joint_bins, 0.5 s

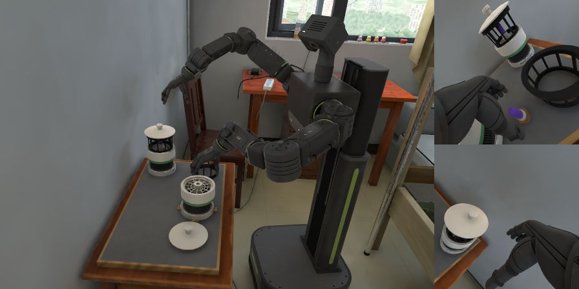R joints 129 34 -124 94 -91 57 -120, 601 -149 284, 0 0 -100, 100 0 0, 81, tips 13 -10 103, 18 89 104, 3 90 105, -11 90 102, -24 88 86. L joints 85 45 -99 122 44 -70 78, 491 102 93, 0 0 -100, -98 17 0, 72, tips 12 3 104, 18 -81 105, 3 -82 105, -10 -82 102, -23 -79 90. Torso joints 619. Base. Camera 572 1109 742, -11 -88 -46, -99 10 3

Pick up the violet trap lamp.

128 128 128 128 128 128 128 255 128 128 128 128 128 128 128 128 128 128 128 128 128 128 128 113 128 122 119 110 139 130 146 128 117 128 128 140 128 128 138 129 128 138 128 128 141 130 128 128 128 128
